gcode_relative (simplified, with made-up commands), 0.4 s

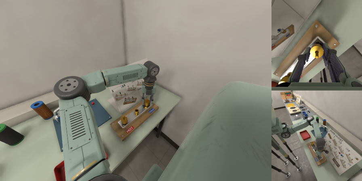R 493 -418 76, 0 0 -100, -74 -68 0, 37. Base. Camera 218 -58 535, 57 -53 -63, -68 -74 0

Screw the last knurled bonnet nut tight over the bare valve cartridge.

G91 G1 X-0.2 Y-0.5 Z0.3 A0.3 B-0.2 C-47.1 S28.1
